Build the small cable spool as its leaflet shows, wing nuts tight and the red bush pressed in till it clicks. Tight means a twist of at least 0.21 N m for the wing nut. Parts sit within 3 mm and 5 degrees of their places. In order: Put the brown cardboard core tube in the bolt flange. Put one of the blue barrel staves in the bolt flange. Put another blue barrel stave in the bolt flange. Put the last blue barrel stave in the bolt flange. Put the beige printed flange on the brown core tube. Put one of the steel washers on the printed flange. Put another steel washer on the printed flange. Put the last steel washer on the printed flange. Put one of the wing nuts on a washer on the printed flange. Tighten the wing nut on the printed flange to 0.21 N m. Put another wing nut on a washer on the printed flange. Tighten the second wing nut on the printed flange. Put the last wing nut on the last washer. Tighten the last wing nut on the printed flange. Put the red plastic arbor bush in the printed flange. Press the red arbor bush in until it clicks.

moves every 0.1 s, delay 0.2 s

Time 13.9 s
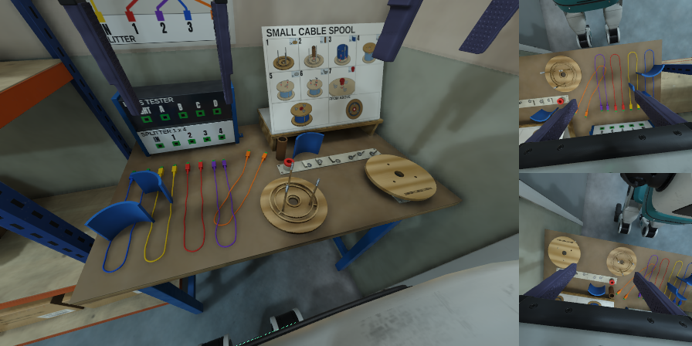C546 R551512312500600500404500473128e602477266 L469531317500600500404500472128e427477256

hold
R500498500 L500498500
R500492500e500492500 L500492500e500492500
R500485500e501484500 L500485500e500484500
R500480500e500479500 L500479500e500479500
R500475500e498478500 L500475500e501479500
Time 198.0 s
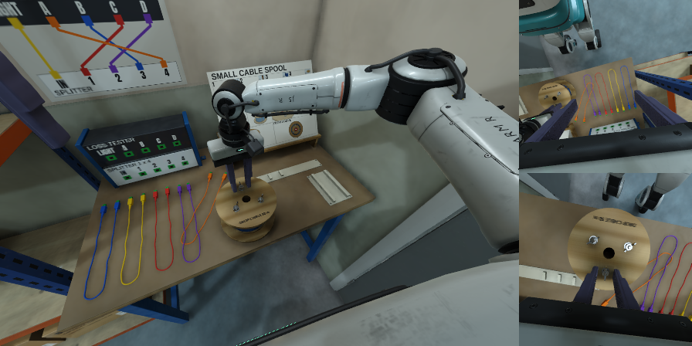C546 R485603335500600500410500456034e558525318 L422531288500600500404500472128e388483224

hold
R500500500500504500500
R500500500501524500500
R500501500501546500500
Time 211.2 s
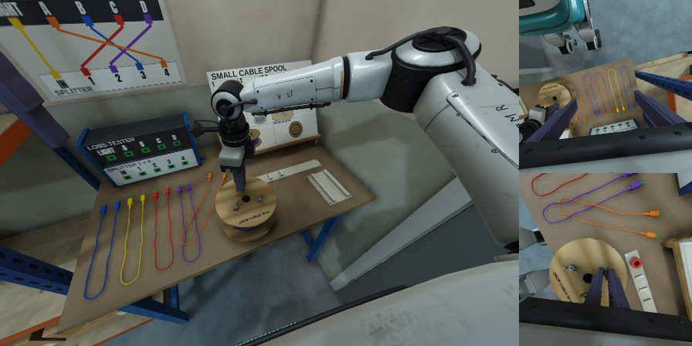C546 R485603335500600500533500594012e555518317 L422531288500600500404500472128e388483224

R500509501500553500500
R500509501501554500500
R500510501501554500500
R500510501500553500500
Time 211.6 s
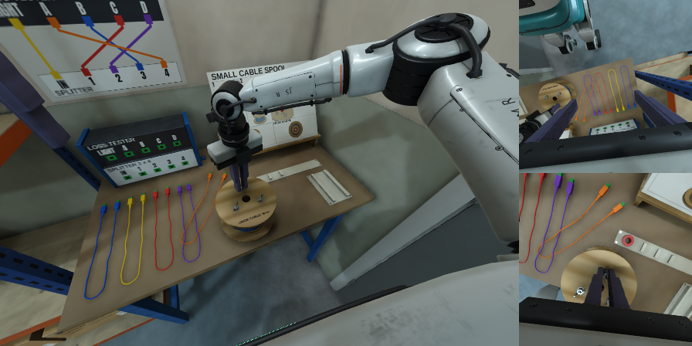C546 R485604335500600500591500542012e554515316 L422531288500600500404500472128e388483224

R500510501500554500500
R500511501500554500500
R500511501500552500500e494493497
R500511501500541500500
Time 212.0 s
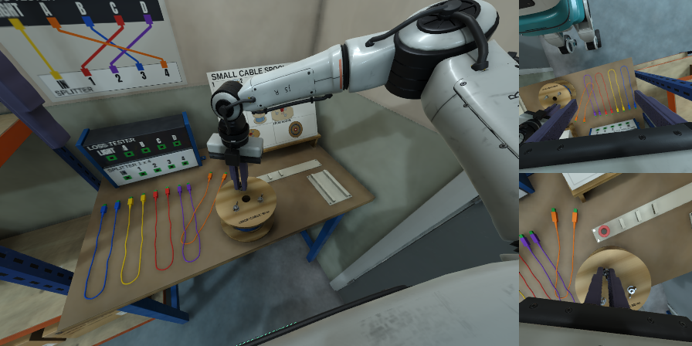C546 R485604335500600500593500463012e553512315 L422531288500600500404500472128e388483224

R500511501500528500500
R501511501500516500500
R501511500
hold
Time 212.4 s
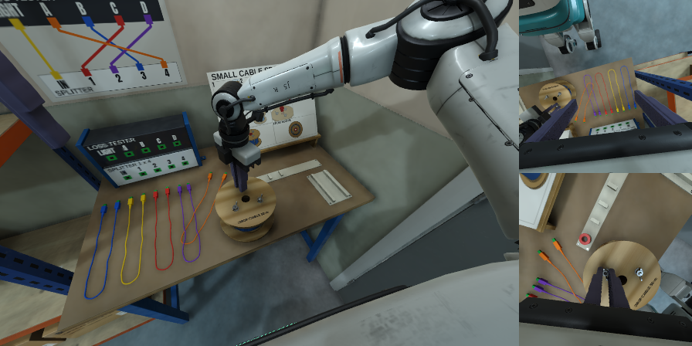C546 R485604335499600501563501423013e552509314 L422531288500600500404500472128e388483224

R502511500499503499500
hold
R502510500499502499511
R502506500
R502502500
R500500500500502500500
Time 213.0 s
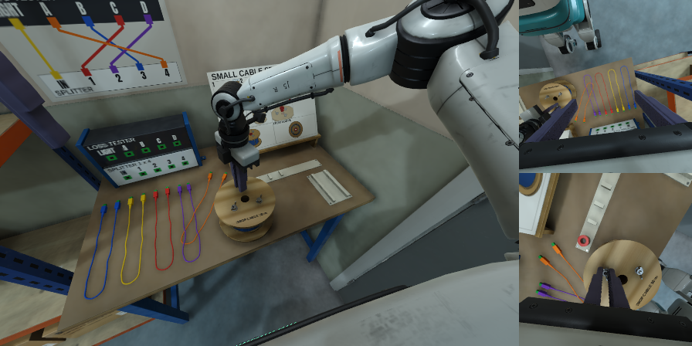C546 R485604335500600501562501422012e552509314 L422531288500600500404500472128e388483224

R500498500
hold
hold
R500500500
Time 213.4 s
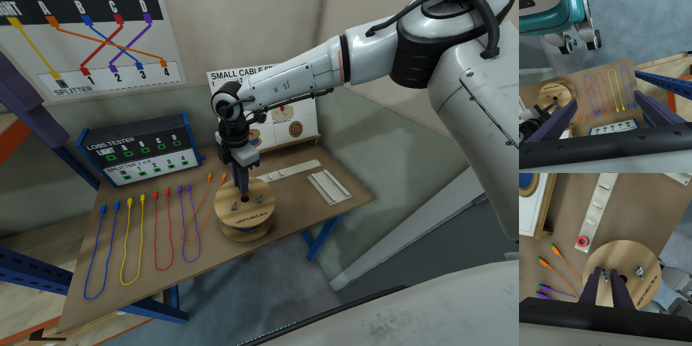C546 R485604334500600500561500420023e552509313 L422531288500600500404500472128e388483224

hold
hold
R500488504500499500500
R499476512500497500520
R499478528500491500500
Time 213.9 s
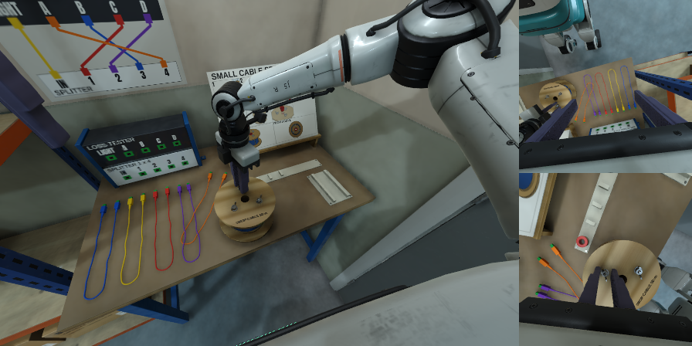C546 R485602335500600500561500421023e552508313 L422531288500600500404500472128e388483224

R499489542500486500500
R499505546500485500500
R498519542500486500500
R499535526501492500500
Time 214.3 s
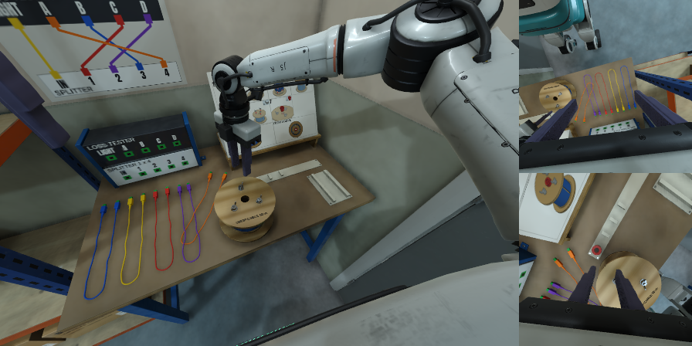C546 R485597351500600500574500433043e548513314 L422531288500600500404500472128e388483224

R500546510501497500500
R500542502
R500531500
R500516500
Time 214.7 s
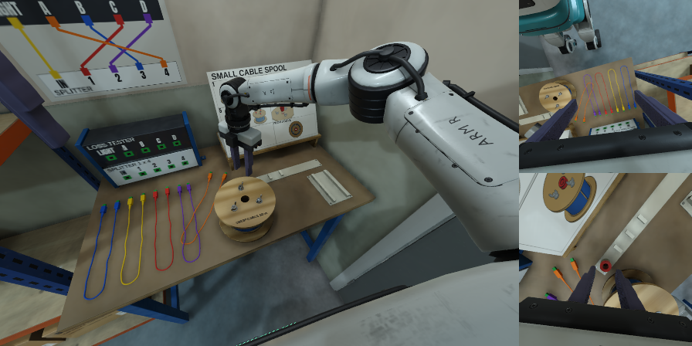C546 R485613358500600499579499439043e543525316 L422531288500600500404500472128e388483224

hold
hold
R500500500
R500501500
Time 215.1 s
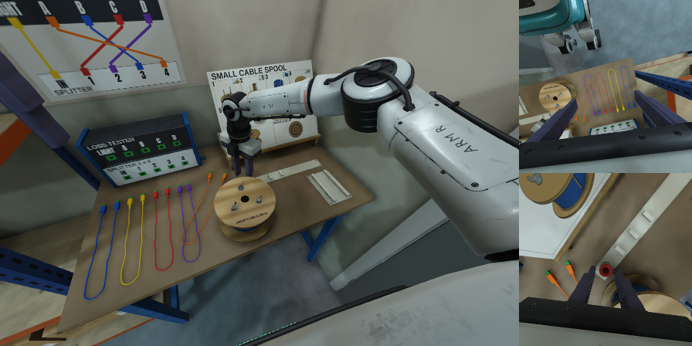C546 R485618358500600500579500439043e543527317 L422531288500600500404500472128e388483224

R500505500
R500509500
R500511500
R500510499
R500507499
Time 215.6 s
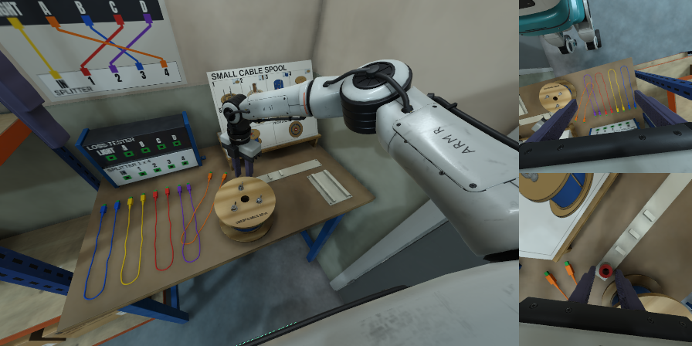C546 R485620358500600500579500439043e543529317 L422531288500600500404500472128e388483224

hold
hold
R499500500500500500460
R500500500500500500460
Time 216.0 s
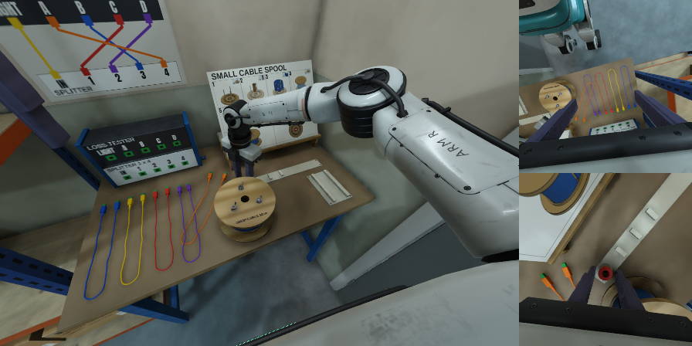C546 R485623358500600500579500439043e543530317 L422531288500600500404500472128e388483224

R500500500500500500460
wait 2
R499501500500500500469
R500501500
hold
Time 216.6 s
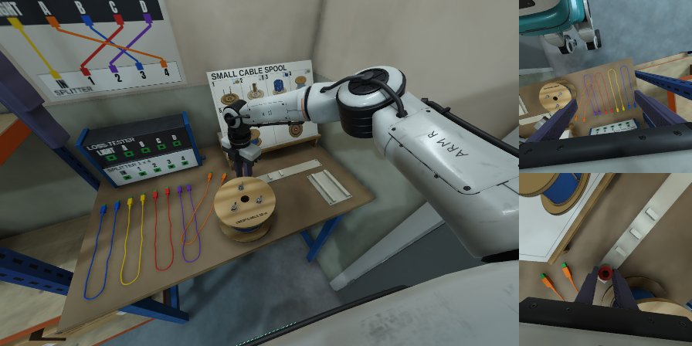C546 R485623358500600500579500439030e542530317 L422531288500600500404500472128e388483224

hold
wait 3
R500487500
R500472500
R500457499
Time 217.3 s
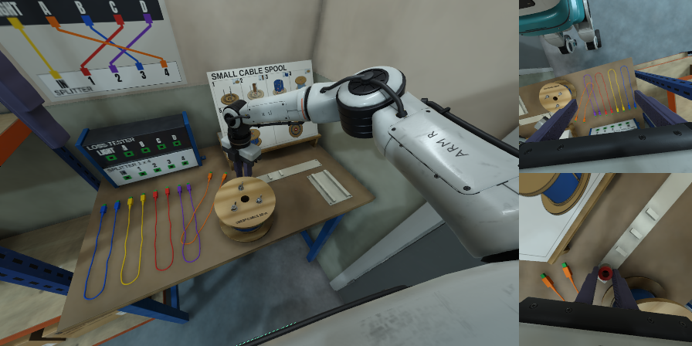C546 R485621358500600500579500439030e543529317 L422531288500600500404500472128e388483224

R501451496500499500500
R501451487500496500500e511466494
R503456476499494499500
R505467464499491499500
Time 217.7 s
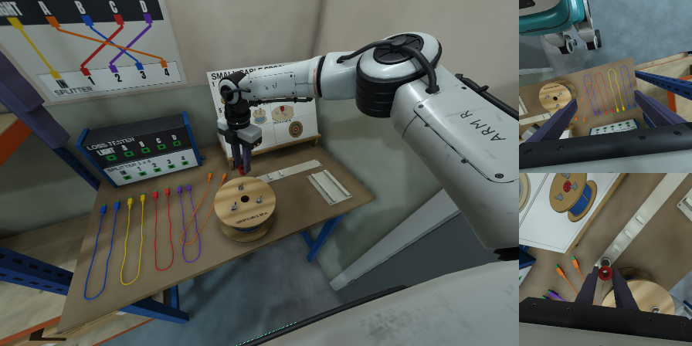C546 R485600355500600501581501441030e547516315 L422531288500600500404500472128e388483224

R505480454499487500500
R506491450499486500500
R506498450499487499500
R504507462499490499500
